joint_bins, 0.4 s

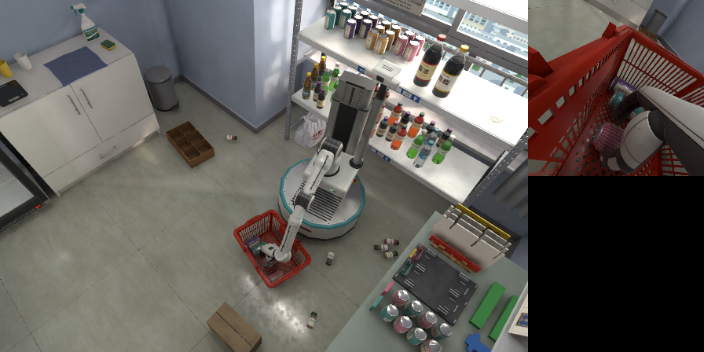R joints 0 103 49 -59 57 141, 612 -120 60, 14 1 -99, -47 -88 -8, 78, tips 21 17 176, 34 116 178, 9 115 178, -14 57 94, -30 56 85. Torso joints 202. Base. Camera 1421 325 2333, -51 -30 -81, -51 86 1

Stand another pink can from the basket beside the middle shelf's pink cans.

126 141 108 131 134 121 144 128 130 128 128 127 128 128 127 128 128 128 128 128 128 128 128 128 128 128
